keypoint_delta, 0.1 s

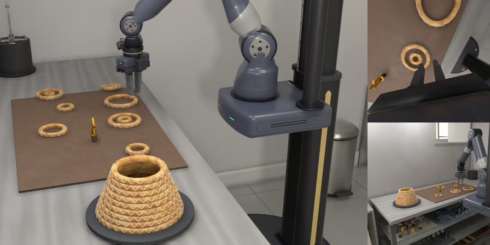R -167 620 1728, 0 100 -1, 63 1 77, 24. Base. Camera 725, 0 39 92, 100 0 0

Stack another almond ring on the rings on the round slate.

R489508562499500504500500503 B500500500
